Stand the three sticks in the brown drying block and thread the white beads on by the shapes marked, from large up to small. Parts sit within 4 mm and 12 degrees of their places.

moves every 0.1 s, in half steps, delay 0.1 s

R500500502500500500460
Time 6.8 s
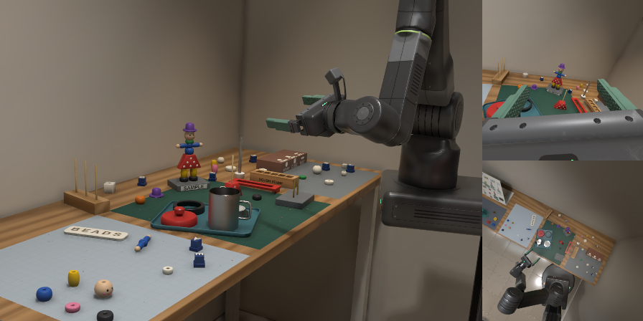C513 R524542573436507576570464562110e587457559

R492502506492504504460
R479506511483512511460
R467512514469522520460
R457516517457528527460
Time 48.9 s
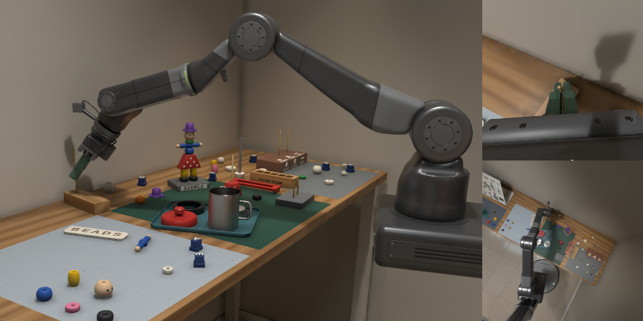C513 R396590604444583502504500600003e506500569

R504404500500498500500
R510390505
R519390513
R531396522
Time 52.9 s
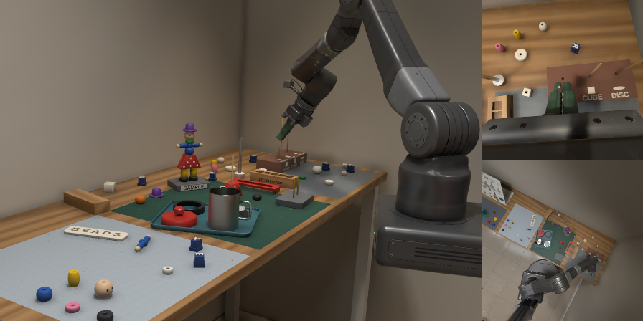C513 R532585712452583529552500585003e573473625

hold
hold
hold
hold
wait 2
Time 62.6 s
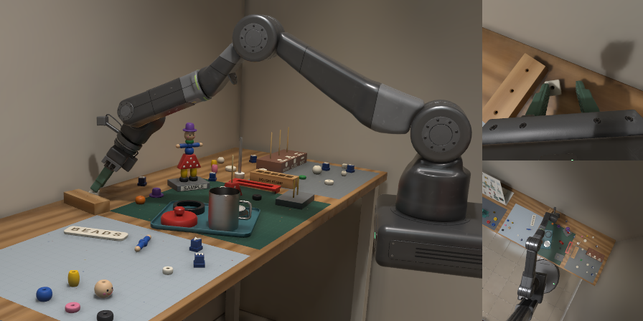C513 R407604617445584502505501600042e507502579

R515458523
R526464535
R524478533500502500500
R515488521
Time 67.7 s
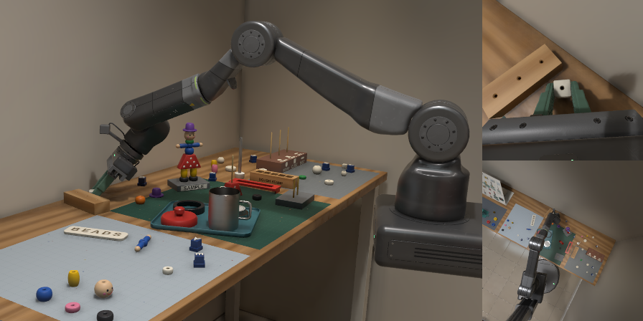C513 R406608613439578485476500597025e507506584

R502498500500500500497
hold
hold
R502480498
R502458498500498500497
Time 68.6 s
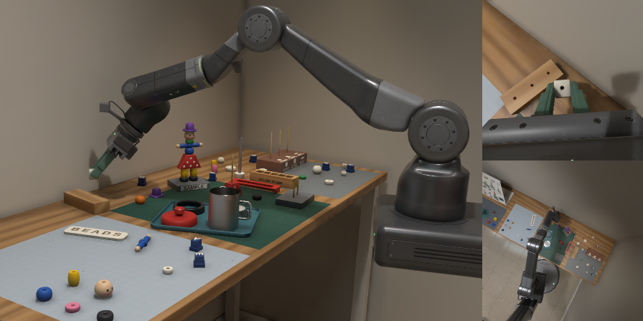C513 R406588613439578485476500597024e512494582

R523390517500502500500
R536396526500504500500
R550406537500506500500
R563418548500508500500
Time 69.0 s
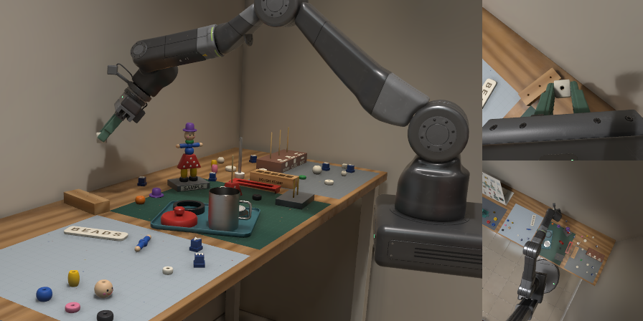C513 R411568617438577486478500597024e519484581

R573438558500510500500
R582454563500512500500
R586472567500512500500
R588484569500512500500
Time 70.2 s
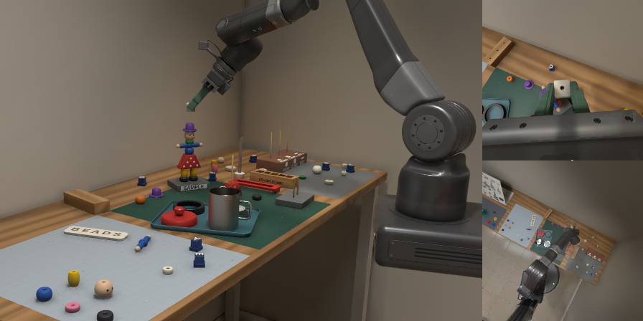C513 R469555664437577506509500600024e553460596

R590498571500516500500
R590498569500516500500
R592498569500518498500
R592498569500518498500
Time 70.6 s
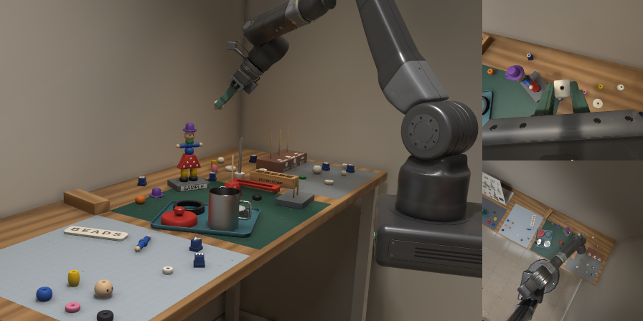C513 R485555677438577512519500598024e560459600

R592498569502518500500
R592498571502516500500
R592498569500516500500
R590498569500518500500
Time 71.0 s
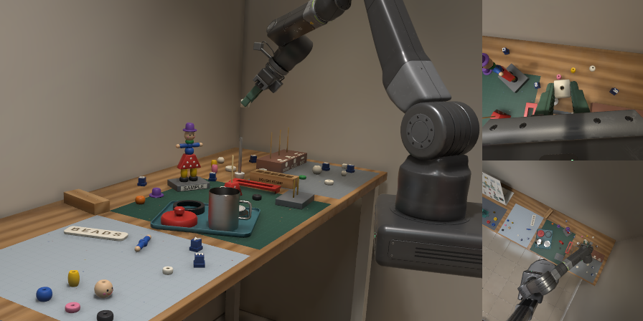C513 R505555693440577520532500595024e568459606

R590498569500518500500
R592498569500516500500
R592498571502516500500
R590504569502516498500
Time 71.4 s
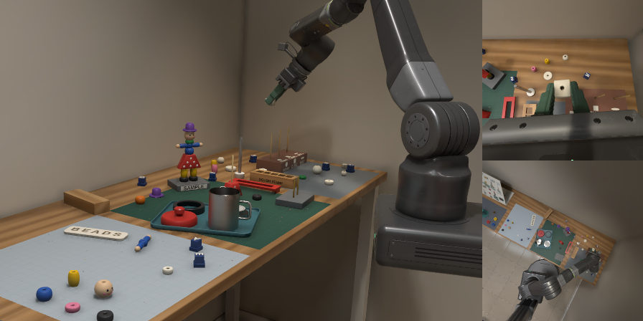C513 R527555711443577528545500589024e577462614

R580522565500516498500
R563544558500512500500
R536568542
R511580525502502500500
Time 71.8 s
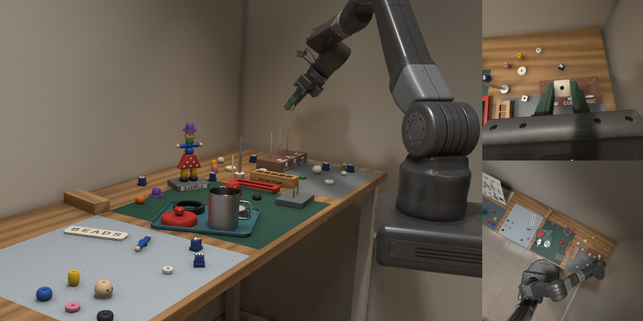C513 R540564723446578532552500586024e581470624

R497566512
R494540502
R498516498
R500504498
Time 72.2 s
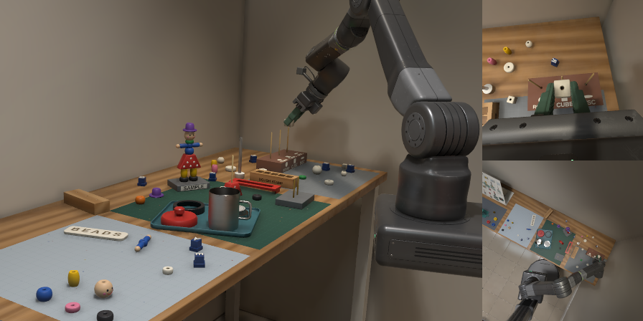C513 R540574725446577533552500585024e580475628

hold
R500498498
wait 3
R498496496
hold
hold
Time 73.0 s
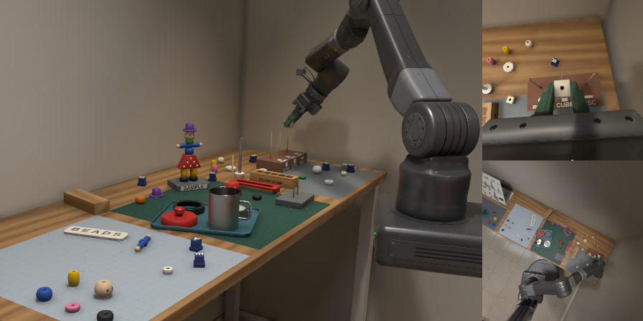C513 R539575725446577533552500585024e579475629

R502498498
hold
R494500502
R483502511
R475504515
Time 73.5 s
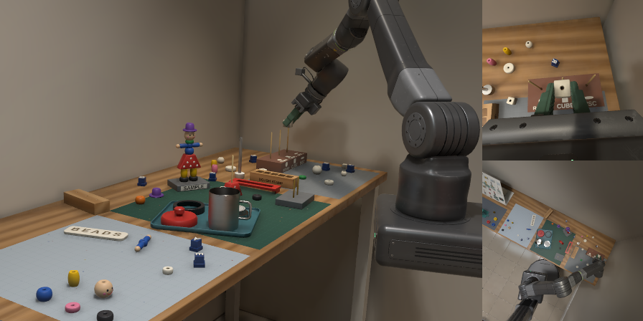C513 R538575726446577533552499585024e578476629

R475504513
R482504509
R490506505
R498510500
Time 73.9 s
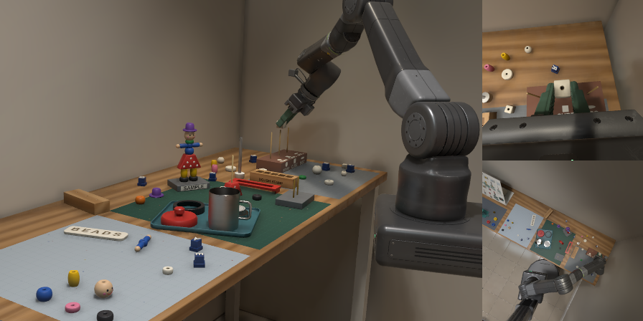C513 R534576729446578533552499585024e576479631

R500512498
R502516498
R502522498
R502536498
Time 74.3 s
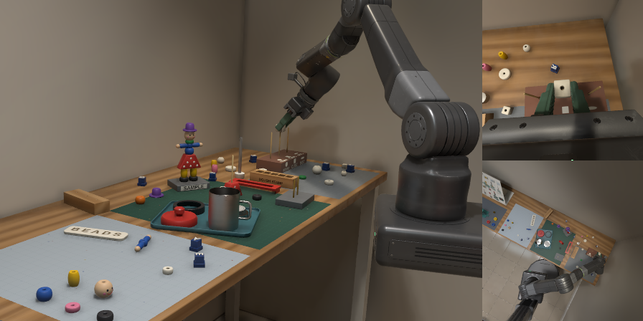C513 R533580729446577533552500585024e576481632

R502556496
R500566496
R500566496
R502554498
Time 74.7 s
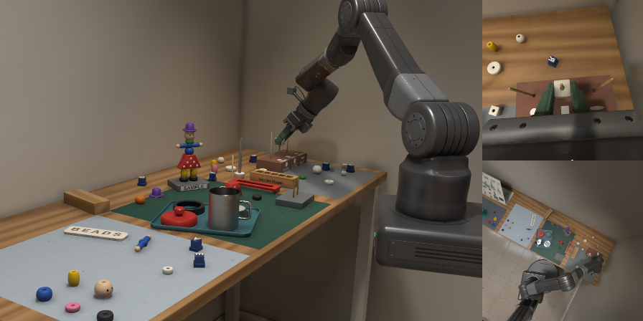C513 R533594729446577533552500585024e574488637

R502536498
R502518498
hold
hold
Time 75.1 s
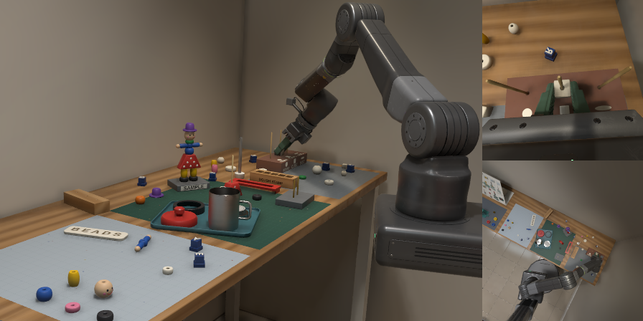C513 R533599729446577533552499585024e574491639

hold
R500498498500500500511
hold
hold
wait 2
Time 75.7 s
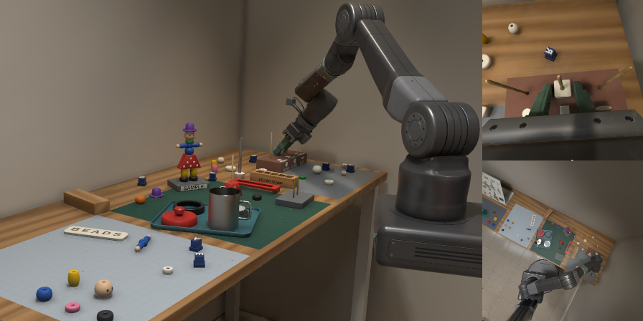C513 R533599729446578533552500585035e574491639

hold
R506482496
R512464491
R519438487
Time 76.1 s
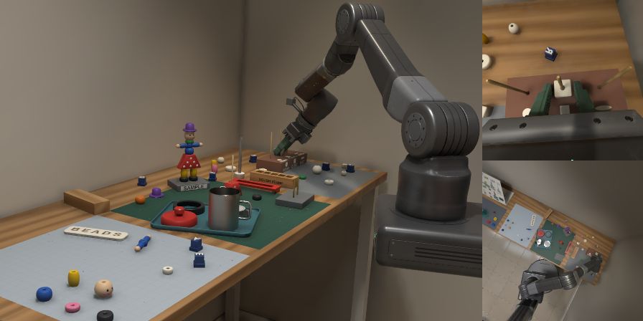C513 R534597728446577533552499585035e575489637

R527418480500502500511
R538408472498504498500
R550416461498504496500
R561438446496508496500
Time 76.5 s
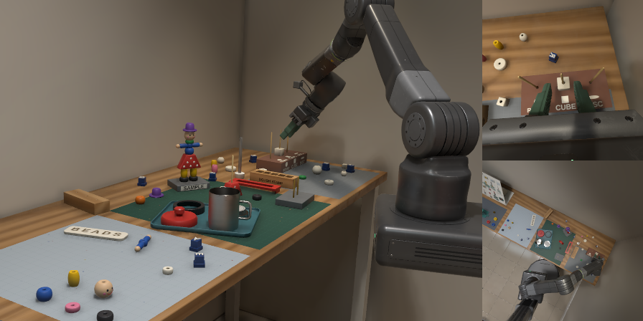C513 R539583725447578534553500585035e578479631

R570460436496512494500
R576486429493514490500
R574510428491514490500
R562542436491514490500
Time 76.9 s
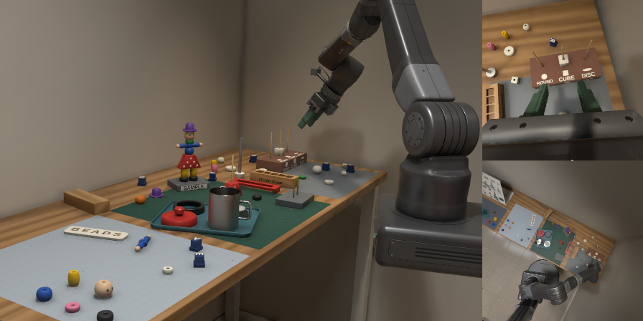C513 R554574712453581535560500580046e585465620

R551568449494512492500
R528582470494510492500
R511582487496506494500
R500562496498502496500
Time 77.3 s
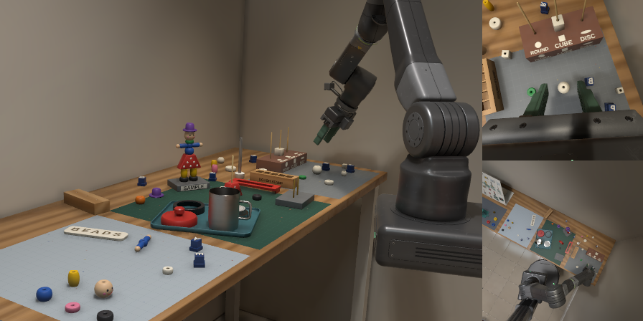C513 R565589702462586535567500574046e586467622

R498538500
R496514500
R498502498
R500498498
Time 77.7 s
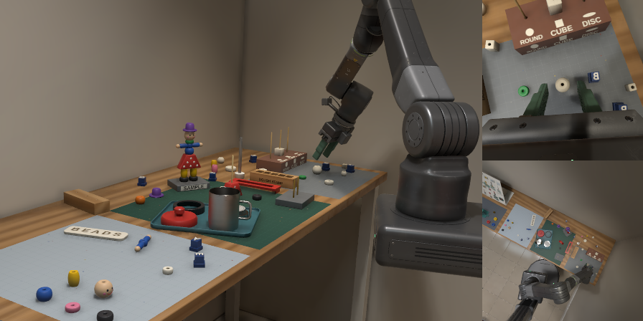C513 R564596702463586534568500574046e585470625

hold
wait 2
R496510500
R492524504
R490540507
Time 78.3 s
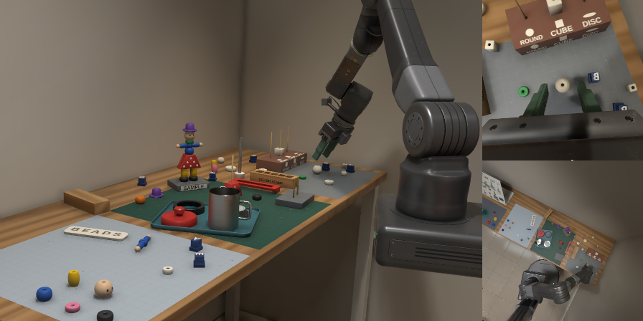C513 R564597702463586534568500574046e585471626

R492546506
R496540502500500500500
R498526500
R500512498
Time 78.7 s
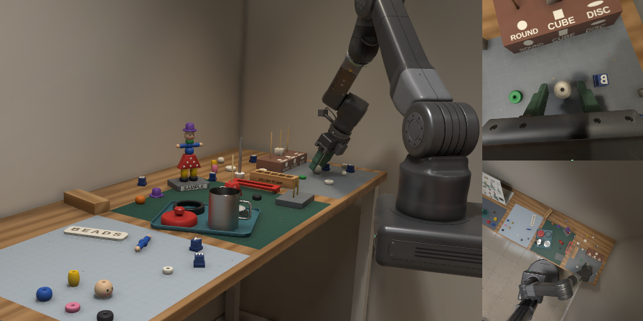C513 R562607703463587534568500574046e583478632

hold
hold
hold
R500498500500500500480
hold
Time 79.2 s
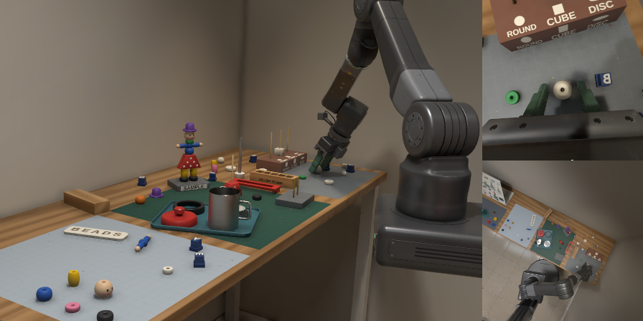C513 R562608703463586534568500574046e583478632

hold
hold
hold
hold
R500498498500500500497
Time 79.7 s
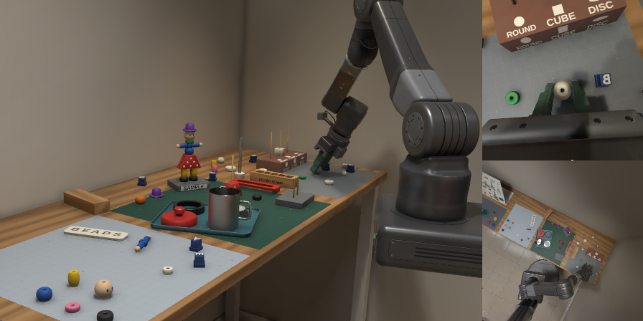C513 R562608704463587534568500574028e583478632

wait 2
R502484498
R500466498
R500438498
R496416498500498500500
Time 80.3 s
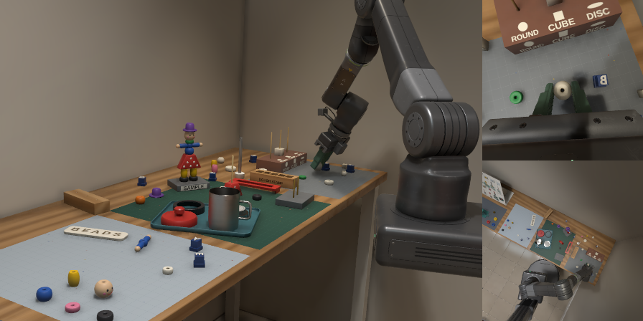C513 R562601704463587534568500574028e583474628

R490402501500496500500
R478400503500494500500
R463406510500492500500
R445418515500488500500
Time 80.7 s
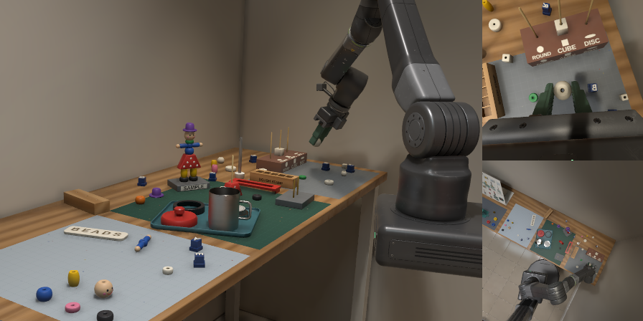C513 R559582704462587533565500576028e584466620

R425444518500486500500
R411470521500484500500
R411494523500486500500
R421506521502488500500
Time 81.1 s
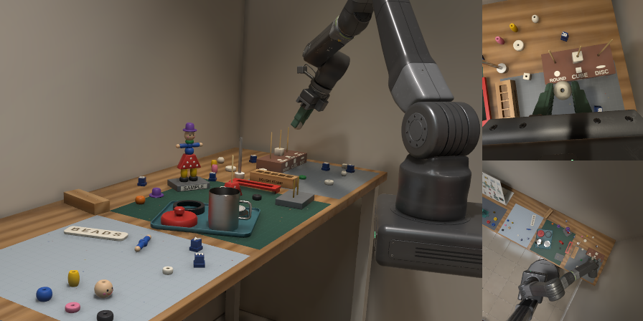C513 R540573710459587528556500583028e576466619

R443508513500492502500
R466504508500496502500
R488502503
hold
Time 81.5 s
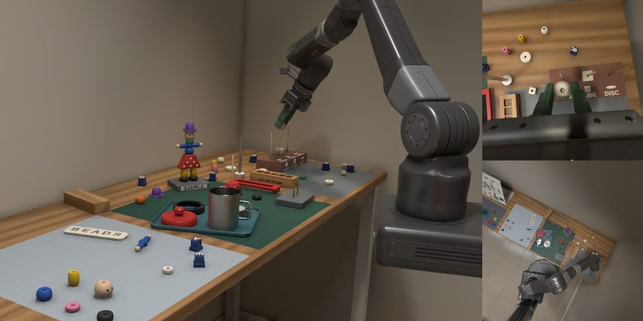C513 R531574712457587526553501585028e572470621

hold
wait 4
R502496500
hold
R502498498
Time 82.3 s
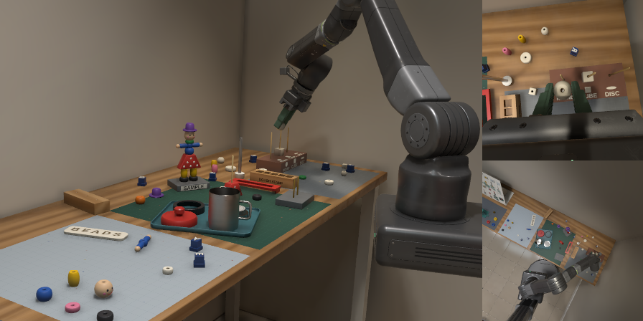C513 R531574712457587526553500585028e572470621

hold
R494500500
R480500507
R473504512
R473506512
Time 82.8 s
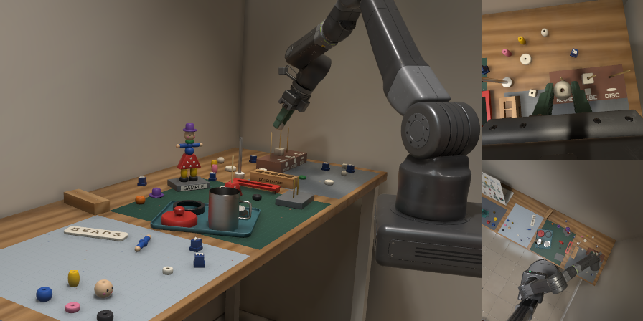C513 R529575713457587526553501585028e570472622

R480506509
R490506503
R498508500
R502512498
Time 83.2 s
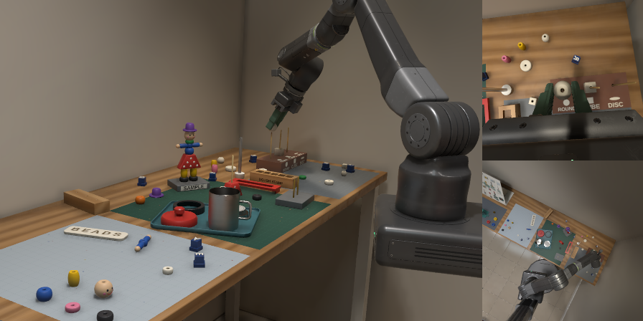C513 R525577715457587526553500585028e568474624

R502516498
R502522498
R502536500
R502556500
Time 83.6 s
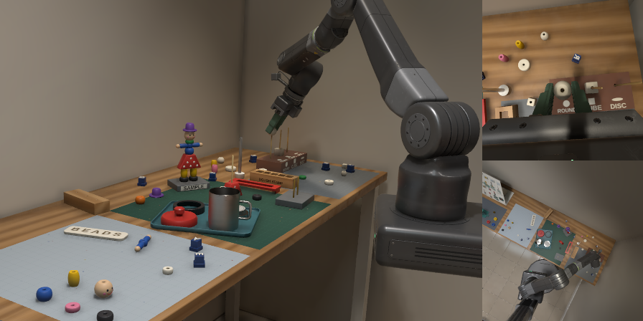C513 R525580715457587526553501585028e568476625

R502566500
R502566500
R502552500
R502534500
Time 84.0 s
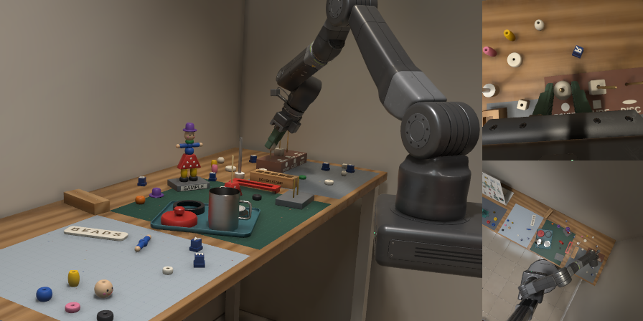C513 R525594716457587526553501585028e566483630

R502518498
hold
hold
hold
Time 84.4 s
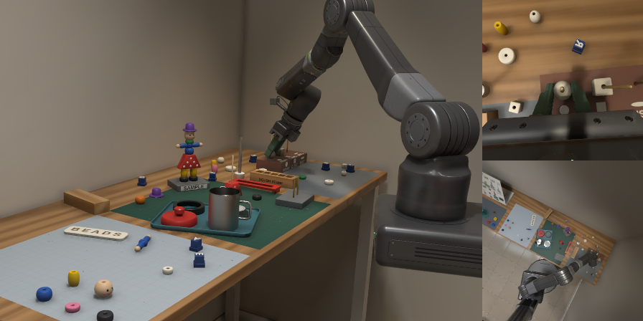C513 R525599716457587526553500585028e565486632

R500498498500498500511
hold
hold
hold
hold
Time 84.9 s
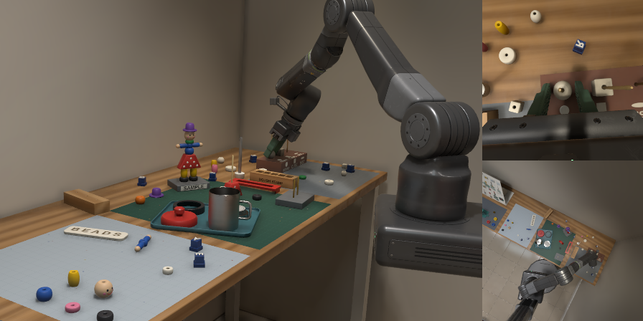C513 R525599716457587526552501585039e565486632

hold
hold
R504482498
R506462496
R506432494
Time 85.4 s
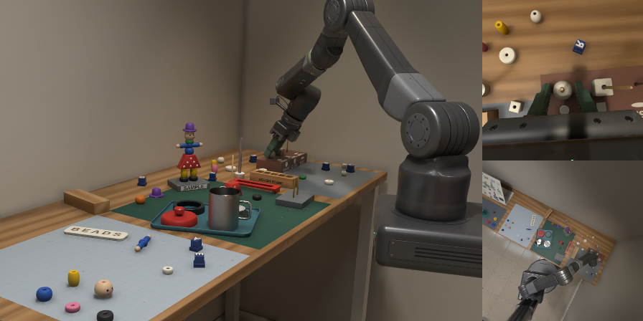C513 R525598716457587526552501585039e565485632

R502410494
R484404499502502500500
R460416502
R428444510502504502500
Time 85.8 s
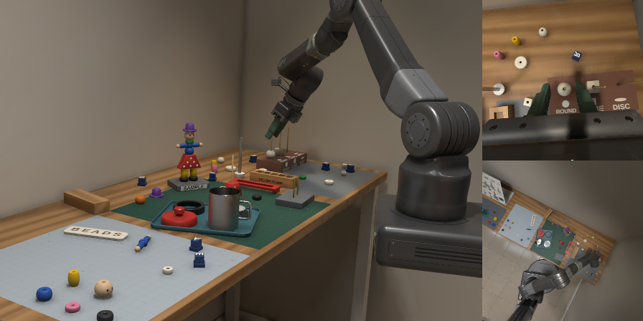C513 R525581715457586526553500585039e567476625

R407474517502508504500
R397502520502510504500
R399518522504512504500
R411540521504514504500
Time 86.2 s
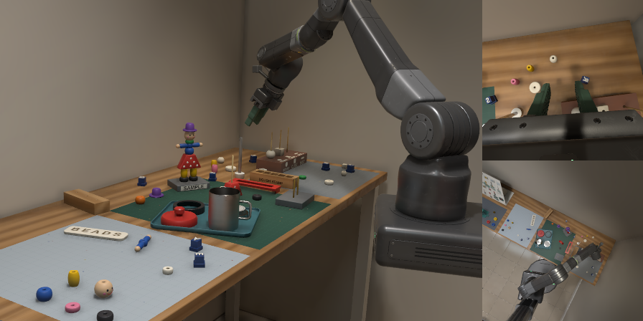C513 R506575719457585530557500582039e559480624

R423558522504514506500
R445572519504512504500
R465574514504510504500
R482558509502508504500
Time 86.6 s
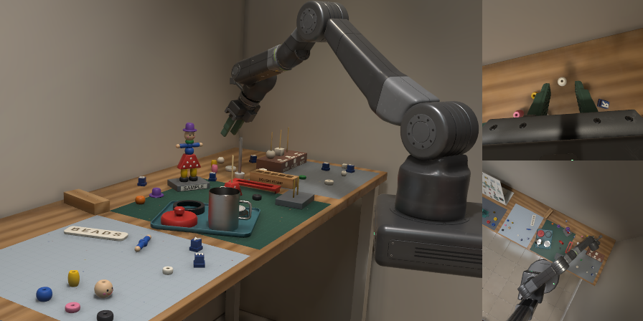C513 R488589724459584536565500576039e546497628

R492536504
R498514500
hold
R502498498
